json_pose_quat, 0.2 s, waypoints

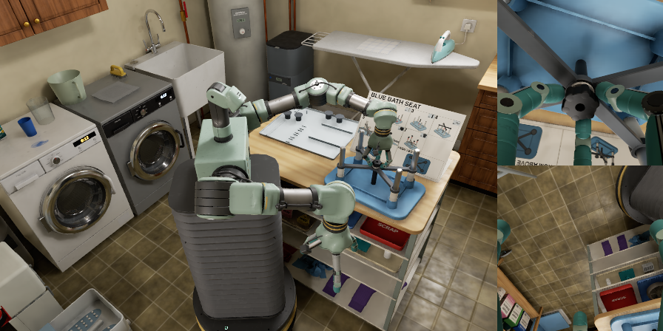R 334 -457 1112, 0 0 -100, 0 100 0, 142, tips 0 -82 147, 71 41 147, -71 41 147. L 625 112 977, 1 1 -100, -100 -5 -1, 36, tips 0 26 146, 21 -15 146, -24 -10 146. Base. Camera 187 -1056 1952, -6 78 -63, 100 1 -9
{"right": {"position": [0.334, -0.457, 1.112], "rotation": [0.001, 0.000, -1.000, -0.001], "gripper": 0.142, "thumb": [0.000, -0.082, 0.147], "index": [0.071, 0.041, 0.147], "middle": [-0.071, 0.041, 0.147]}, "left": {"position": [0.625, 0.112, 0.977], "rotation": [0.006, -0.725, 0.689, -0.001], "gripper": 0.036, "thumb": [0.000, 0.026, 0.146], "index": [0.021, -0.015, 0.146], "middle": [-0.024, -0.010, 0.146]}, "base": [0.000, 0.000, 0.000]}

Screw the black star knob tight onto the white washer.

{"left": {"position": [0.625, 0.111, 0.977], "rotation": [0.006, -0.747, 0.665, 0.000], "gripper": 0.037, "index": [0.022, -0.015, 0.146]}}
